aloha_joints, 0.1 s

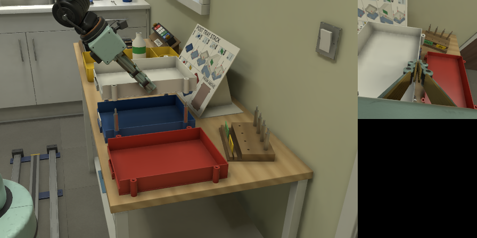R joints 39 16 141 77 -29 147, 394 -497 196, 4 -64 -76, -100 -4 -2, 2. Torso joints 33. Base. Camera -780 -263 668, 86 -25 -44, -27 -96 2
[0.672, 0.287, 2.463, 1.347, -0.512, 2.558, 0.01, 0.033, 0.000, 0.000, 0.000]

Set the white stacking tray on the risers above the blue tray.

[0.673, 0.296, 2.469, 1.326, -0.521, 2.592, 0.00, 0.033, 0.000, 0.000, 0.000]
